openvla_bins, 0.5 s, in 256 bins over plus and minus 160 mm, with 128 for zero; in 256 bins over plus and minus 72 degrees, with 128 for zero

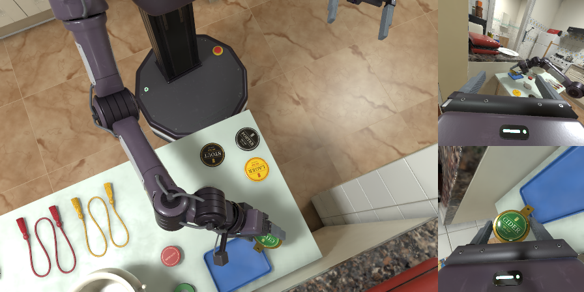R 110 217 841, 62 44 65, -77 21 60, 82. L 295 -257 742, -22 96 -17, -96 -25 -14, 110. Camera 1713, 0 -25 -97

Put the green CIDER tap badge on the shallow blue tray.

110 163 112 169 153 185 162 128 128 128 128 128 128 255
